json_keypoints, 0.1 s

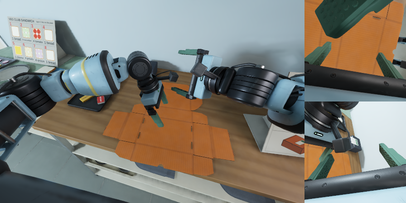R 557 4 256, 64 70 -31, 47 -5 88, 110. L 502 42 104, -1 -40 -92, -100 1 1, 110. Base. Camera 177 16 490, 69 14 -71, 20 -98 0
{"right": {"points": [479.7, -79.9, 292.8, 526.4, 7.5, 198.9, 587.6, 1.1, 313.4]}, "left": {"points": [503.4, 90.1, 214.1, 436.8, 42.9, 104.7, 566.8, 41.1, 103.6]}, "base": [0.0, 0.0, 0.000]}

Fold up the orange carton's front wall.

{"right": {"points": [455.7, -60.5, 272.1, 478.7, 17.5, 162.5, 569.7, 12.6, 255.1]}, "left": {"points": [503.5, 90.4, 214.0, 436.9, 43.2, 104.6, 566.9, 41.5, 103.4]}}
